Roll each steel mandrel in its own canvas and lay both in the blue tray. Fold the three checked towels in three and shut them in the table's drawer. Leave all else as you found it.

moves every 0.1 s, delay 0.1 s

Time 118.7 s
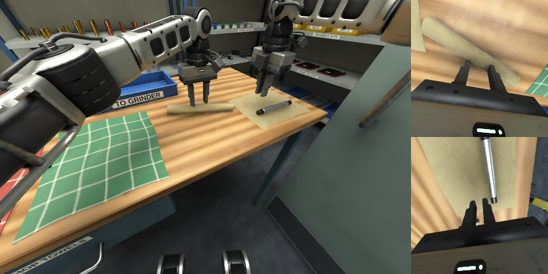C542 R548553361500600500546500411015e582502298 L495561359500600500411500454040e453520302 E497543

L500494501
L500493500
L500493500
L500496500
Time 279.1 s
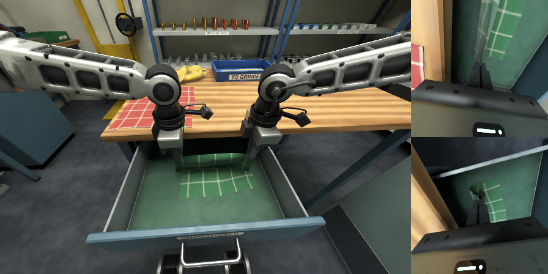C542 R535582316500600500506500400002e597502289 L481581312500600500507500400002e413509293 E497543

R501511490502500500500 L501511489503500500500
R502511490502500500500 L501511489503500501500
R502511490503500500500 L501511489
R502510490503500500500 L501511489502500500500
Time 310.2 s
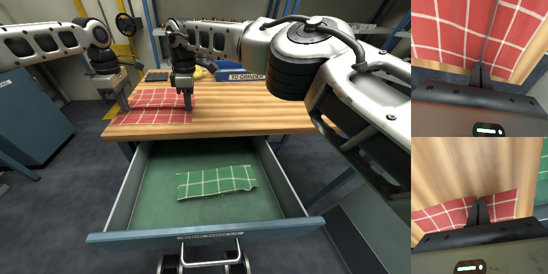C542 R485565356500600500503500400002e534513304 L431565354500600500507500400002e403514288 E497543

R500501500 L499500500
R500497500 L499496499
R500491498 L499490498
R500485497500499500500 L500484496
R501478495 L501478494
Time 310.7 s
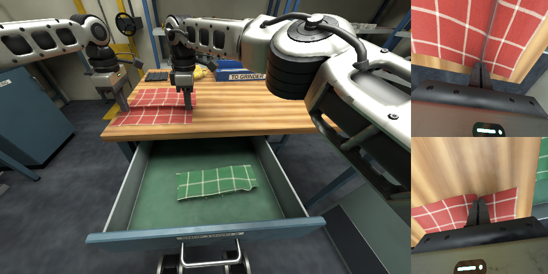C542 R485563356500600499503499400002e534512303 L431563354500600500507500400002e403513287 E497543

R501473493 L502473493
R502467490 L502467489
R503463487 L503463486
R504462484 L503462484e499481491
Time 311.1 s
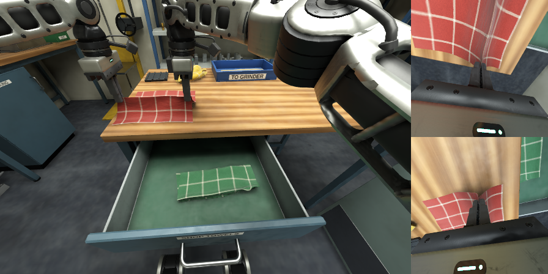C542 R486552353500600500504500400002e535506302 L431552350500600500507500400002e402509286 E497543

R504464483499499500500 L504463483e500481491
R506465482 L506465482e500483491
R508466480 L509467480
R512467478500500500500 L512467477e501481489
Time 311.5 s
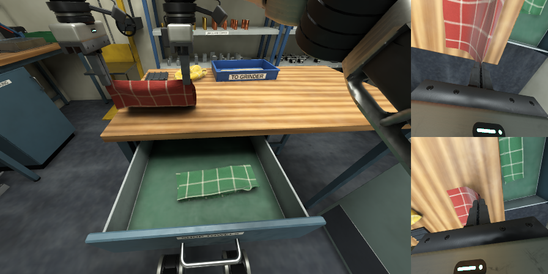C542 R488536346500600499505499400002e540497299 L433536343500600500507500400002e402501282 E497543

R515470476 L515469475e502478487
R518476475 L517475473e501480486
R520482474 L519483473e501481486
R523489472499499500500 L523490472e500485487
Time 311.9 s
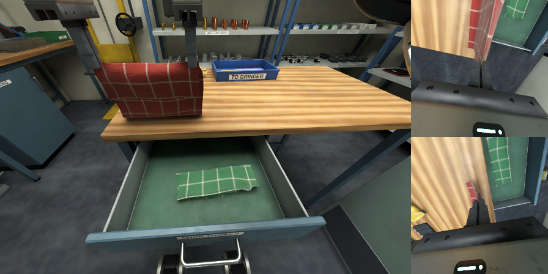C542 R494523336500600500505500400002e550488295 L439523332500600500507500400002e402492276 E497543

R526494471 L527495470
R531498471500499500500 L531498469
R534498470 L534498468
R535498470e541496484 L535498469
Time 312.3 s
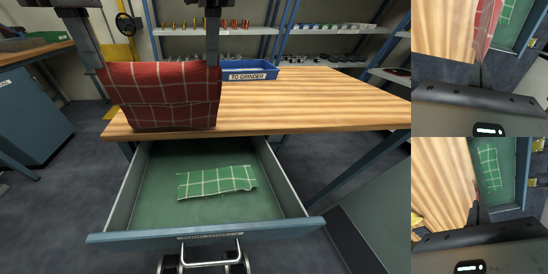C542 R507520322500600500506500400002e572484290 L453520318500600500507500400002e403487271 E497543

R534500472499499500500e537498484 L534500470
R532504474 L532504472
R531508475 L531508474e511489498
R530513477 L530513475
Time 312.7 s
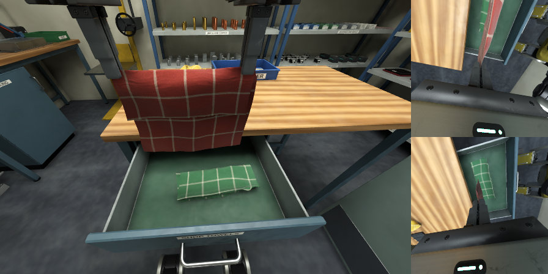C542 R521521310499600500507500400002e588485283 L467521305500600500507500400002e407482271 E497543

R528516478 L528517476500500500500
R523518482 L523519481
R518518486 L518518485e507502508
R512517490 L512516489
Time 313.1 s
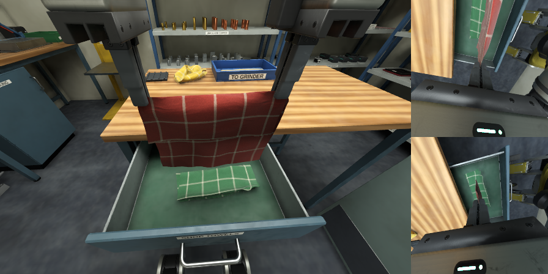C542 R532527302499600500507500400002e598489279 L477527297499600500507500400002e410481272 E497543

R508515493 L508515492
R506515495 L506515494
R505515496 L505515495
R504513497e505503497 L504513496
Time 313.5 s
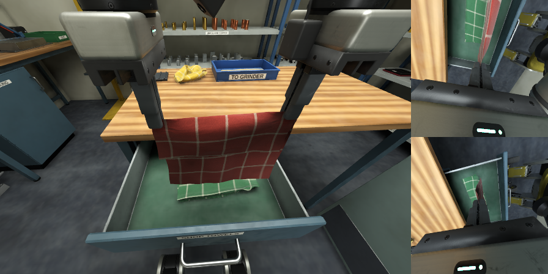C542 R536534298500600499507499400002e604494277 L482535292500600500507500400002e412482275 E497543

R503511497 L502512497
R502508497 L502509498
R501506499 L501506498
R500503500
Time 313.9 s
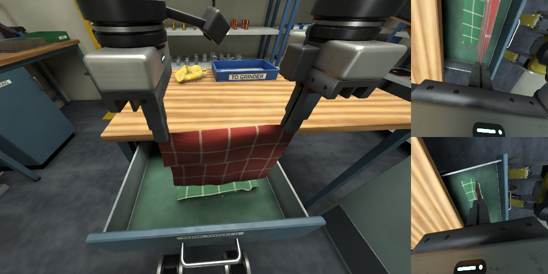C542 R537539297500600499507499400002e606495276 L483539291500600500507500400002e413483276 E497543

R500501500
hold
hold
hold
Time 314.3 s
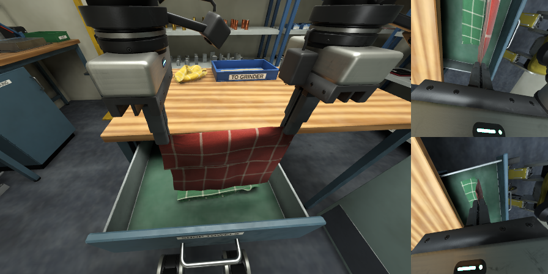C542 R537539297500600499507499400002e606495276 L483540291500600500507500400002e412483276 E497543

hold
hold
hold
hold
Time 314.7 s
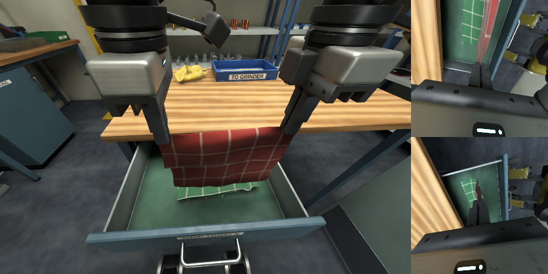C542 R537539297500600499507499400002e606495276 L483540291500600500507500400002e412483276 E497543

hold
hold
hold
hold
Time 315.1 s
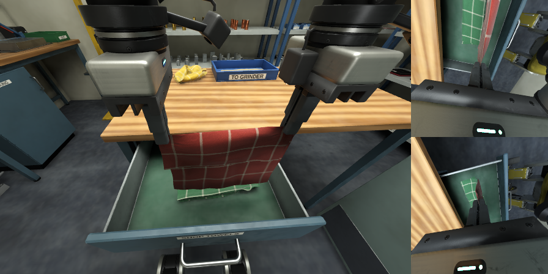C542 R537539297500600499507499400002e606495276 L483539291500600500507500400002e412483276 E497543

R500501500 L500501500
R500503500 L500503500
R500507500 L500507500
R500511501 L500512500
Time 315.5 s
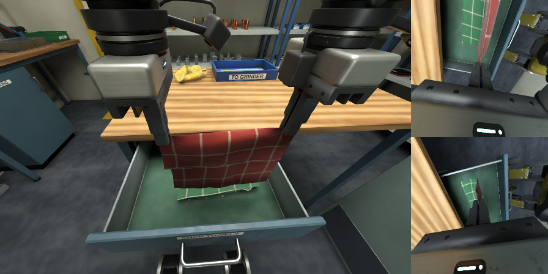C542 R537540297500600499507499400002e606495276 L483540291500600500507500400002e412483276 E497543

R500515501 L500515500
R500517501 L500516499e501502502
R500516502 L500516499
R500514502 L500514501
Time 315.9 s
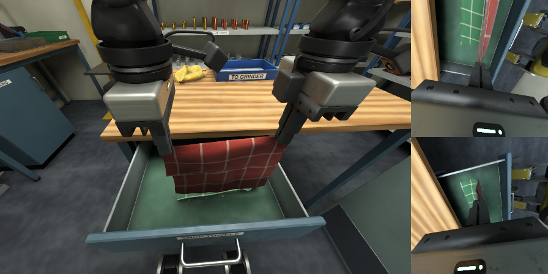C542 R537547297500600499507499400002e607497277 L483547291500600500507500400002e413484277 E497543

R500513502 L500513502
R500512503 L500512503
R500512504 L500512504
R500512506 L499512507
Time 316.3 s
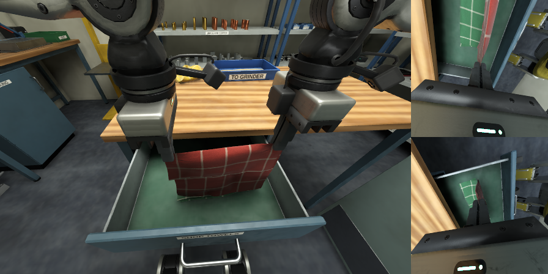C542 R537552298500600499507499400002e607500279 L483552292500600500507500400002e413486279 E497543

R500512509 L499512509
R499513511 L499512511
R499513513e495501505 L499513513
R499513514e495501505 L499513514
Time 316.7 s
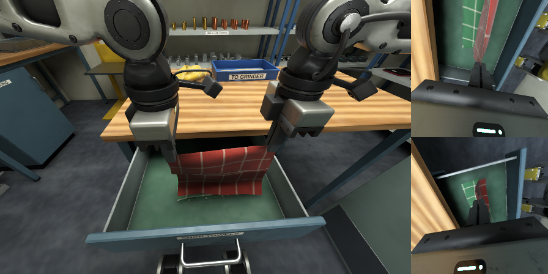C542 R537559303500600499507499400002e606502281 L482559296500600499507499400002e413490283 E497543

R499512514 L499513514e503504505
R499513513 L499513513
R499513513 L499513513
R499513513 L499513513
